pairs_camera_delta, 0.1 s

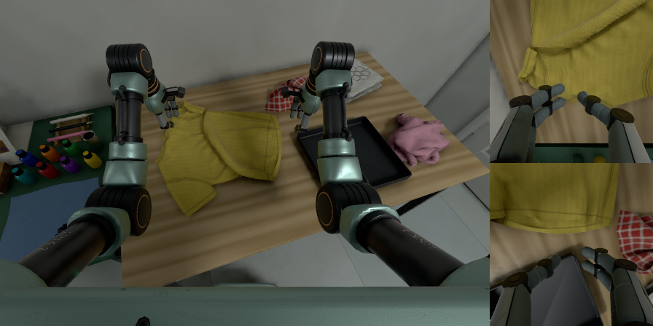R 162 -130 717, -12 41 91, 2 -91 41, 31, tips 0 -25 145, 12 23 147, -12 24 147. L -228 -137 719, 8 35 93, 2 94 -35, 18, tips 0 18 145, 12 -18 146, -12 -17 147. Base. Head 0 57. Camera 1449, 0 -54 -84

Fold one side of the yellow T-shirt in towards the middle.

R: position x=+16 y=+20 z=-13 rotation rx=-2.9 ry=+2.8 rz=-2.2 grip=+1 thumb thumb_x=+0 thumb_y=+0 thumb_z=+0 index index_x=+0 index_y=+0 index_z=+0 middle middle_x=+0 middle_y=+0 middle_z=+0 | L: position x=+13 y=+19 z=-12 rotation rx=-3.7 ry=+0.3 rz=+0.5 grip=-6 thumb thumb_x=+0 thumb_y=-3 thumb_z=+0 index index_x=+0 index_y=+4 index_z=+0 middle middle_x=+0 middle_y=+4 middle_z=+0
